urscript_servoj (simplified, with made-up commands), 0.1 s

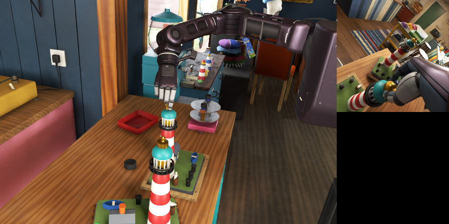R joints 94 35 -101 94 124 -58 -58, 464 -22 277, 0 0 -100, -26 96 0, 10, tips 13 23 104, 14 54 105, 6 37 59, -8 33 53, -17 33 48. Torso joints 827. Base. Camera 256 769 652, 23 -87 -44, -96 -28 5
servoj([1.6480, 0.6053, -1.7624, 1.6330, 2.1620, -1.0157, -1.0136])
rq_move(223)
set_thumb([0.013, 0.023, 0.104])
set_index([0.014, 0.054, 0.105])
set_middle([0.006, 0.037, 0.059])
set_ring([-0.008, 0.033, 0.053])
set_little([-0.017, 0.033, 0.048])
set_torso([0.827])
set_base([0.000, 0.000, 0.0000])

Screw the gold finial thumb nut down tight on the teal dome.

servoj([1.6737, 0.6403, -1.7987, 1.7011, 2.1002, -0.9099, -0.8420])
rq_move(255)
set_thumb([0.013, 0.030, 0.103])
set_index([0.014, 0.048, 0.104])
set_middle([0.006, 0.037, 0.057])
set_ring([-0.008, 0.034, 0.051])
set_little([-0.017, 0.033, 0.047])
set_base([0.000, 0.000, -0.0001])
